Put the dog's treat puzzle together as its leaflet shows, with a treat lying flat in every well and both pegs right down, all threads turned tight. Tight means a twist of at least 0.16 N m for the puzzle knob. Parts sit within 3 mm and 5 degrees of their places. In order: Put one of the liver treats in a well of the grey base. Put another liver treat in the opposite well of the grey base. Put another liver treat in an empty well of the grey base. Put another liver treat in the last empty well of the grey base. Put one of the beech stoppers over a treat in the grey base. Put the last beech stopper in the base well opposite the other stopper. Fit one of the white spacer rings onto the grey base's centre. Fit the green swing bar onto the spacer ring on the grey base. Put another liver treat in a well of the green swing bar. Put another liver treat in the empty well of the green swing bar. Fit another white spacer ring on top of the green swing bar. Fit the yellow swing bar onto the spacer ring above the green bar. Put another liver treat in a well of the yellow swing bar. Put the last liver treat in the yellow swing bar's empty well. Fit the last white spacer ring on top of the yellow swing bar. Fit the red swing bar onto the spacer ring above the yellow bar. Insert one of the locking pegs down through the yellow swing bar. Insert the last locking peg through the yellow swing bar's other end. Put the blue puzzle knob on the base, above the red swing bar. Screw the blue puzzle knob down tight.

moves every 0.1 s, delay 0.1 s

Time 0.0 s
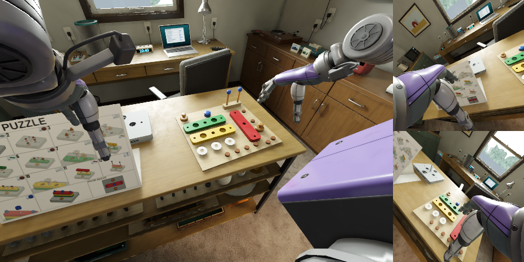C544 R561574343500600500442500582096t515488623i521606624m504606625r487607622e600484268 L456558301500600500558500418096t515512623i521394624m504394625r487393622e406511241 E464544

hold
R499500501
R496498503502499502500
R490495508505498504500
R484491514508498507500e505507503
R479486519512498509500e506509504
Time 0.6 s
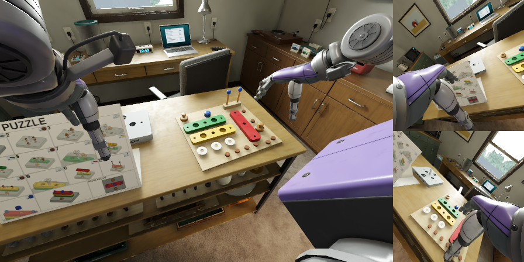C544 R557572346494600507441491580096t515488623i521606624m504606625r487607622e602486269 L456558301500600500558500418096t515512623i521394624m504394625r487393622e406511241 E464544

R477481524516498510500e510514505
R475476528518499511500e512518506
R476472531520501512500e513521508
R479468533521504511500e513524510
R484465534521507510500e513526511
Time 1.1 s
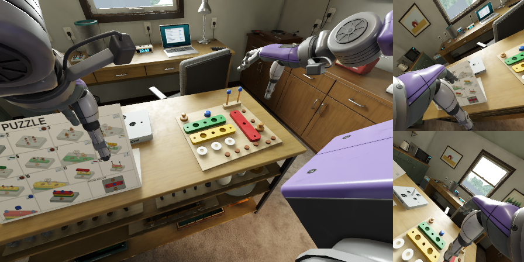C544 R543557363475589539446454571096t515488623i521606624m504606625r487607622e608495272 L456558301500600500558500418096t515512623i521394624m504394625r487393622e406511240 E464544

R490466534520511508500e512530514
R496469531516514505500e510531515
R501476527511516503500e508532517
R503485522505517500500e505533519
R503495514498515496500e502532521
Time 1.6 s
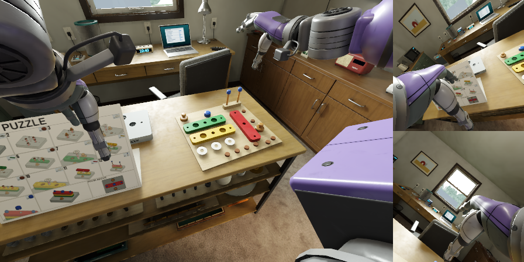C544 R542542380483574565469433568096t515488623i521606624m504606625r487607622e612511281 L456558301500600500558500418096t515512623i521394624m504394625r487393622e406511241 E464544

R501505505492512493500e499530521
R496511497486508490500e496530523
R494516492482504491500e493529523
R497513496482504498500e492527521
R497512499482504502500e489524522
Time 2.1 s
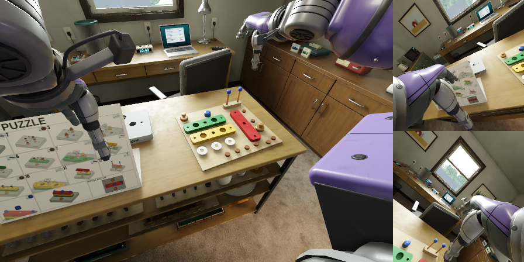C544 R542548379501589545473457586096t515488623i521606624m504606625r487607622e610527293 L456557301500600500558500418096t515512623i521394624m504394625r487393622e406511240 E464544

R493509498482503503500e487519522
R488506495483501502500
R484502492484498501500
R483499490486496500500e484506519
R484497489488495499500e485500516 Le500497500
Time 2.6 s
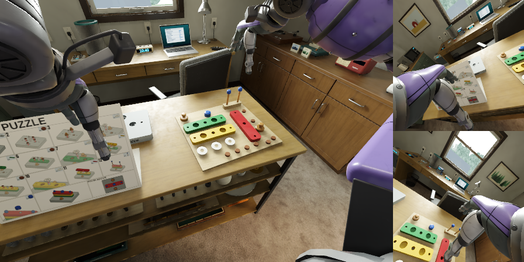C544 R535552374498599516474484595096t515488623i521606624m504606625r487607622e601535304 L456558301500600500558500418096t515512623i521394624m504394625r487393622e406511241 E464544

R486495489490495498500e487498514
R488495490492495498500e488499513
R490494491493495499500e490498510
R493495494495497499500e494498506
R496497496498498499500
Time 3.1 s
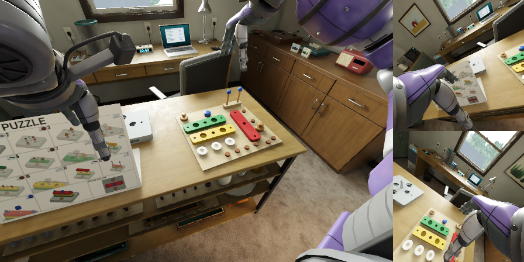C544 R529548369500600501465499594096t515488623i521606624m504606625r487607622e596533310 L456557301500600500558500418096t515512623i521394624m504394625r487393622e406512241 E464544

R498499498
hold
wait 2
B505501496
B516503487
R499501502499500500500 B531505476
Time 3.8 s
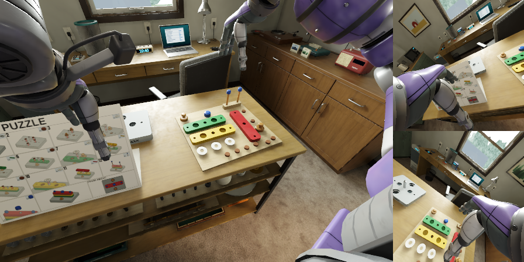C544 R528548368500600501465499593096t515488623i521606624m504606625r487607622e594533311 L456557301500600500558500418096t515512623i521394624m504394625r487393622e405512243 E464544

B544506466
B553507459
B558508456
B558508456
B553507459
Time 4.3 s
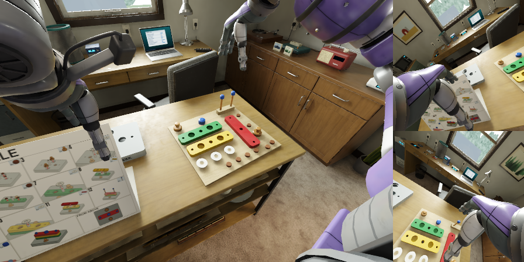C544 R529548368500600500465500593096t515488623i521606624m504606625r487607622e595533311 L456558301500600500558500418096t515512623i521394624m504394625r487393622e405512244 E464544

B546506463
B534505473
B522503483
hold
hold
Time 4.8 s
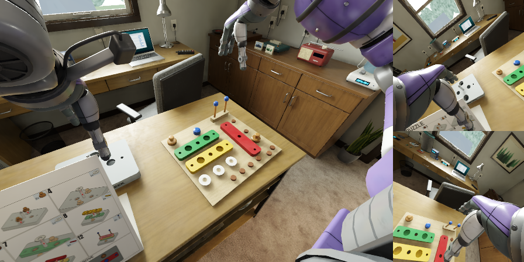C544 R529549368500600499465501594096t515488623i521606624m504606625r487607622e596533310 L456558301500600500558500418096t515512623i521394624m504394625r487393622e407511240 E464544

hold
hold
hold
hold
hold
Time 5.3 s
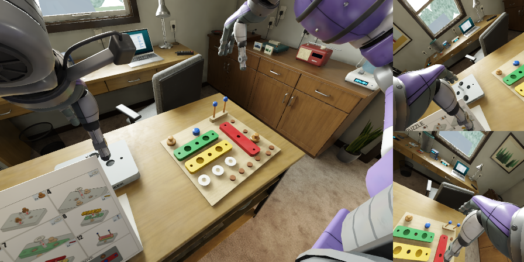C544 R529548368500600500465500593096t515488623i521606624m504606625r487607622e595533310 L456558301500600500558500418096t515512623i521394624m504394625r487393622e407512240 E464544

hold
hold
hold
R500499500 L500499500
hold
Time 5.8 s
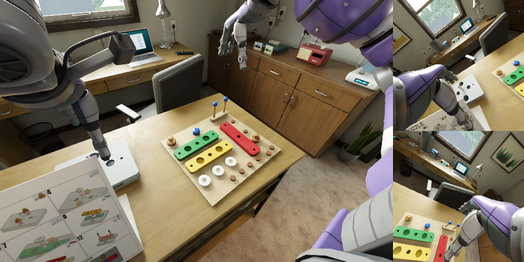C544 R529548368500600500465500594096t515488623i521606624m504606625r487607622e595533310 L456557301500600500558500418096t515512623i521394624m504394625r487393622e406512240 E464544

Re498505502 Le500503501
R500499500e496510504 L500499500e499507502
Re495513506 Le499509503
Re494514507 Le500509503
Re492516508 Le500510503
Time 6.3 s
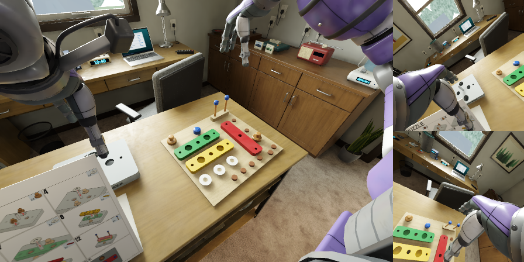C544 R530543367500600500465500594096t515488623i521606624m504606625r487607622e594533311 L457553299500600500558500418096t515512623i521394624m504394625r487393622e407510240 E464544

Re492516508 Le500510502
Re491515508 Le501511502
Re489518510 Le501513503
R500499500e490516509 L500499500e501511502
Re491513508 Le501510501
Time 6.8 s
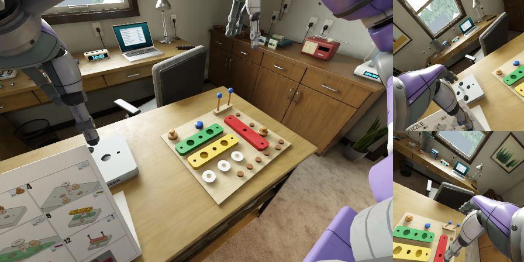C544 R532531363500600500465500593096t515488623i521606624m504606625r487607622e592530312 L460541296500600500558500418096t515512623i521394624m504394625r487393622e410505238 E464544

R500501500e490513508 L500501500e502511502
Re490514508 Le502511502
Re491511507 Le502509501
Re492508505 Le502508501
R500501500 L500501500
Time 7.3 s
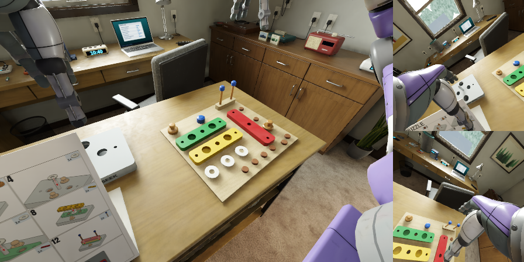C544 R534522361500600500464500593096t515488623i521606624m504606625r487607622e588527314 L461531294500600500558500418096t515512623i521394624m504394625r487393622e412500237 E464544

Re497503502 Le501503500
hold
hold
hold
hold
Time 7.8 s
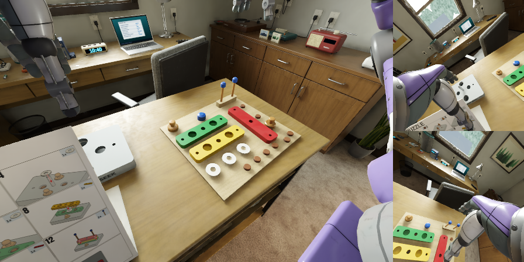C544 R534519361500600500465500593096t515488623i521606624m504606625r487607622e588525314 L462529294500600500558500418096t515512623i521394624m504394625r487393622e413499236 E464544

hold
E503501
E516503
E531506
E536507
hold
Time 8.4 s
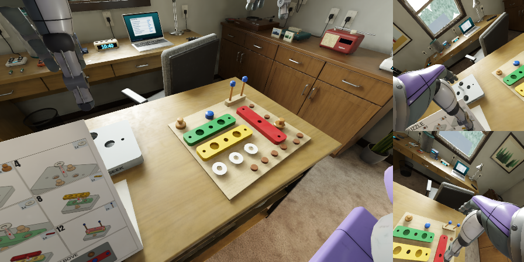C545 R547519357500600500474500597096t515488623i521606624m504606625r487607622e596525305 L468528298500600500550500413096t515512623i521394624m504394625r487393622e414498245 E470545

hold
hold
hold
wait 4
Ri499500500m500490500r500497501
Ri497500500m500465493r500476499
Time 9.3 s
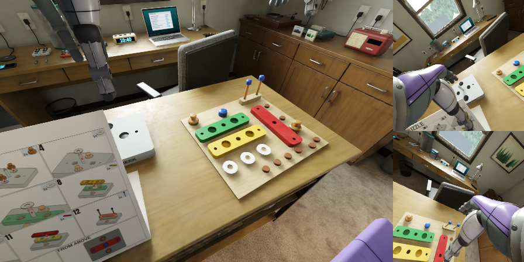C545 R553519355500600500478500598096t515488623i521606624m504604625r487606622e600525301 L472528299500600500546500411096t515512623i521394624m504394625r487393622e415498249 E473545

Ri495500500m501445471r501442481
Ri495500500m502452457r502440455
Rm502474462r503463450
Rm501493480
Rm500498493r501500486
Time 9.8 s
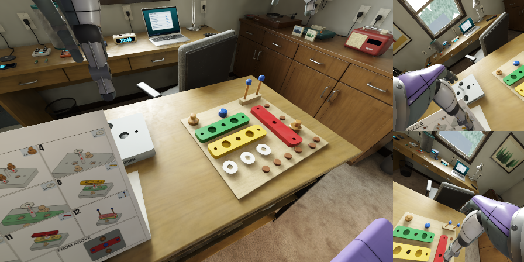C545 R553519355500600500478500598072t515488623i515605624m506544579r490540572e600525301 L472528299500600500546500411096t515512623i521394624m504394625r487393622e415498249 E473545

Rm500500495
Rr500500497
hold
hold
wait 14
R501504498500499500500t500505502i500489502 L495500498
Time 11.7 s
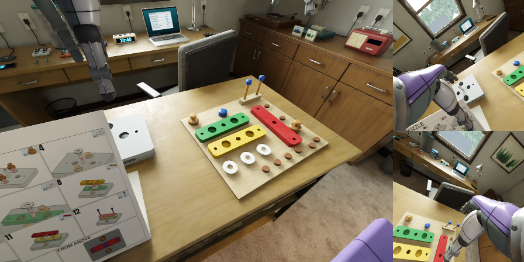C545 R553519355500600500478500598072t515488623i515605624m506544575r490540566e600525301 L472528299500600500546500411096t515512623i521394624m504394625r487393622e415498249 E473545

R503510496500497500500t500511502i500483500 L488500495e489496487
R505518492500495500500t500511501i500484496 L478500491e483494477
R508525489500494500500t500511499i500488489 L470500487e476501473
R511533486500492500500t500509495i501489484 L460500483e470511469
R512539483500490500500t500510490i501490488 L453499480e468515463
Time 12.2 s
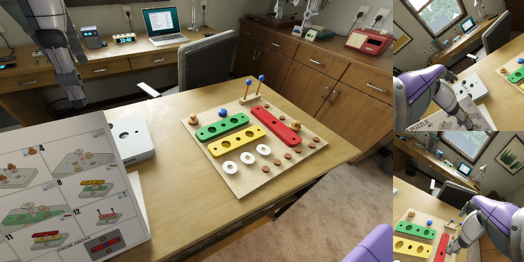C545 R556531351500600500469500595043t515504623i515581614m506544575r490540566e609529291 L458529294500600500546500411096t515512623i521394624m504394625r487393622e404499237 E473545

R513544481500489500500t500512484i501491494 L450500479e469517458
R514545481500489501500t500510486i500497498 L449500478e472518455
R514545481499489501500t501511492i501497500 L450499478
R514547481499488500500t500502501i501495498m500500499r500501499 L448499478
R514545482500488500500t500501499i500498500 L449500479
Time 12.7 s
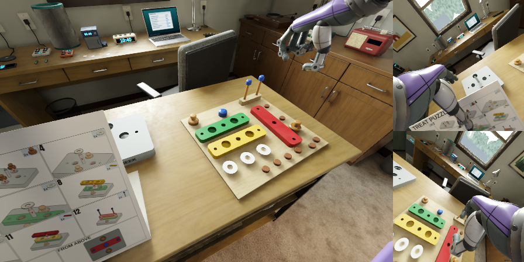C545 R563553341500600500451500587024t516519607i517573608m506544575r490540566e623529267 L433528283500600500545500411096t515512623i521394624m504394625r487393622e390510213 E473545

R514545482500489501500t500501498i500498499 L450500480
R514546482500489501500t501508496i501494498m500500498r500500498 L449500479
R514547482500488500500t501502499i500501500m500500501r500500501e505502474 L448500478e496517457
R513545482500489500500t500503500i500498500m500500499r500500499e503504480 L449500479e500512461
R512545483500489500500t500498501i499505502m500500501r500500501e502503484 L450499479
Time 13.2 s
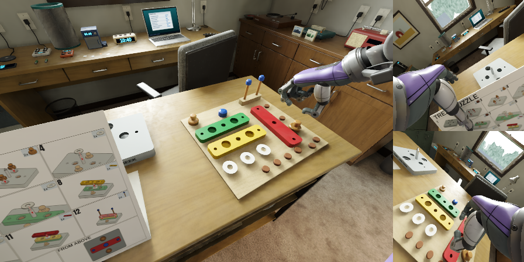C545 R570577332500600500433500575018t517523605i517568606m506544573r490541565e626529251 L405528272500600500545500411096t515512623i521394624m504394625r487393622e386520191 E473545

R512546483499489500500m500500501e501502489 L450500479
R511544485500489500500e501505493 L451500480
R508537489500491500500i500501500 L459500483
R506530493500493500500 L466500486
R503522497 L476500490
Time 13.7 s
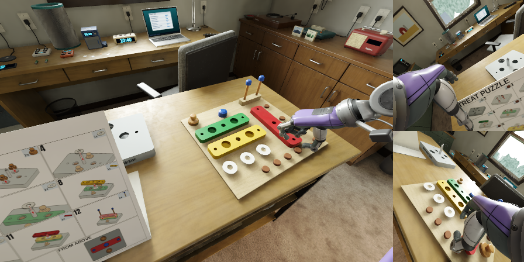C545 R575600324500600500421500561021t517522606i517572608m506544574r490541566e627531248 L380528261501600500545500411096t515512623i521394624m504394625r487393622e387525179 E473545

R501514499 L484500493
R501507500 L493500497
L498500499
R500500500
hold
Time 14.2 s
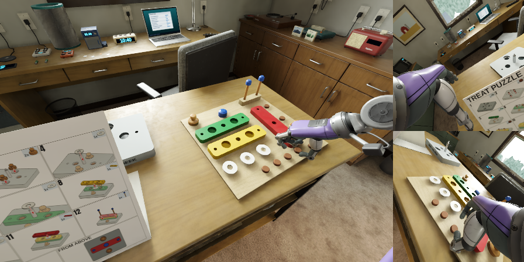C545 R576606323500600500420500559021t517522606i517572608m506544574r490541566e626531249 L374528259500600500546500411096t515512623i521394624m504394625r487393622e388526178 E473545

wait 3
R500503502
R501506503
R501509503
R501510503
R500512501
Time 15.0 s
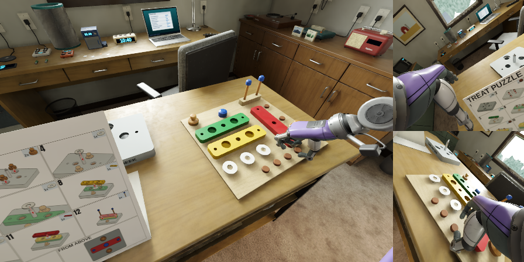C545 R576609324500600500420500559021t517522606i517572608m506544574r490541566e626532251 L374528259500600500546500411096t515512623i521394624m504394625r487393622e388526178 E473545

R500511500
R500509500
R500506500
hold
hold
